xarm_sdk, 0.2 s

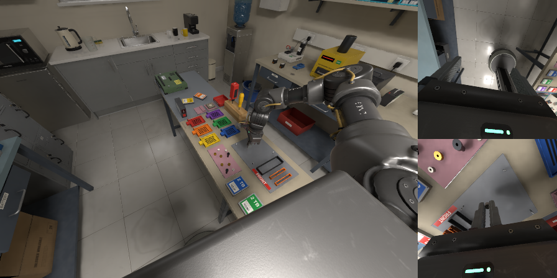R 473 -424 81, 0 1 -100, 93 -37 0, 10. L 477 415 438, 0 0 -100, 0 -100 0, 110. Base. Camera 121 -30 702, 59 -25 -77, -39 -92 0
right.set_servo_cartesian([473.3, -423.5, 81.4, -179.7, -0.2, 68.0])
right.set_gripper_position(80)
left.set_servo_cartesian([476.9, 415.3, 438.0, 180.0, 0.0, 0.0])
left.set_gripper_position(850)
base.move(0.0, 0.0, 0.0)

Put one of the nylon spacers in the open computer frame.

right.set_servo_cartesian([506.4, -468.8, 82.2, -180.2, 0.3, 65.0])
right.set_gripper_position(59)
left.set_servo_cartesian([477.0, 415.8, 437.6, 180.0, 0.0, 0.0])
